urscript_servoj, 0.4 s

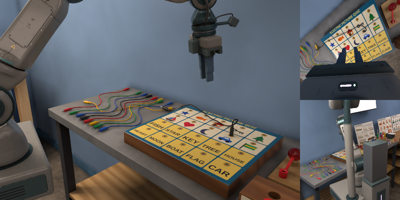R joints 0 33 -34 74 21 70 -18, 627 -204 1027, 14 -3 -99, -26 -96 -1, 24. Torso joints 438. Base. Camera 96 -759 1222, 48 81 -34, 86 -51 0
servoj([-0.0073, 0.5811, -0.5859, 1.2968, 0.3698, 1.2202, -0.3160])
rq_move(199)
set_torso([0.438])
set_base([0.000, 0.000, 0.0000])

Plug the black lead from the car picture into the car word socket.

servoj([-0.1126, 0.6800, -0.6463, 1.1504, 0.3993, 1.4709, 0.0255])
set_base([0.000, 0.000, 0.0002])
